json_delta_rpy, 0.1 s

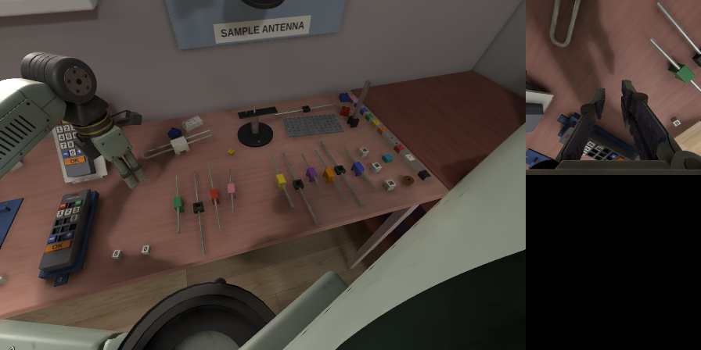R 685 18 72, 0 0 -100, -95 -32 0, 24. Base. Camera 218 -44 496, 51 -37 -78, -58 -81 0

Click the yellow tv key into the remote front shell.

{"arm": {"position": {"x": -1.8, "y": -28.5, "z": 0.1}, "rotation": {"roll": -0.1, "pitch": 0.1, "yaw": -9.2}}}
